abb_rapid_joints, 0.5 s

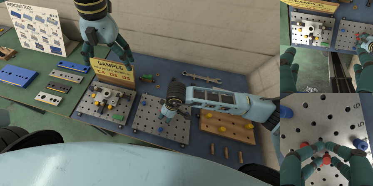R joints 61 39 -93 121 -119 88 113, 321 -104 59, -4 -7 -100, -87 49 0, 0, tips 19 -10 128, 19 6 126, -19 16 130, -19 -15 130. L joints 115 48 -87 119 116 -101 164, 362 143 376, 0 0 -100, 0 -100 0, 112, tips 19 66 131, 19 -66 131, -19 -66 131, -19 66 131. Torso joints 812. Base. Camera 119 10 634, 48 7 -87, 15 -99 0
T_ROB_R: MoveAbsJ [60.9,38.8,-92.9,120.5,-118.7,87.7,113.0], vmax, fine, tool0;
T_ROB_R: g_MoveTo 0.0;
T_ROB_R: Set_thumb [18.6,-10.3,127.9];
T_ROB_R: Set_index [18.6,5.7,126.4];
T_ROB_R: Set_middle [-18.6,16.1,130.3];
T_ROB_R: Set_ring [-18.6,-15.0,130.5];
T_ROB_L: MoveAbsJ [115.3,48.1,-86.6,119.3,116.0,-100.5,164.2], vmax, fine, tool0;
T_ROB_L: g_MoveTo 111.7;
T_ROB_L: Set_thumb [18.6,66.1,131.0];
T_ROB_L: Set_index [18.6,-66.1,131.0];
T_ROB_L: Set_middle [-18.6,-66.1,131.0];
T_ROB_L: Set_ring [-18.6,66.1,131.0];
Set_torso [811.9];
Set_base [0.0,0.0,0.0];

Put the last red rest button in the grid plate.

T_ROB_R: MoveAbsJ [61.0,38.0,-95.1,118.5,-119.5,85.8,112.9], vmax, fine, tool0;
T_ROB_R: Set_thumb [18.6,2.9,121.0];
T_ROB_R: Set_index [18.6,-12.6,114.3];
T_ROB_R: Set_middle [-18.6,-13.7,113.2];
T_ROB_R: Set_ring [-18.6,14.8,113.5];
T_ROB_L: MoveAbsJ [115.3,48.1,-86.6,119.4,115.9,-100.5,164.2], vmax, fine, tool0;
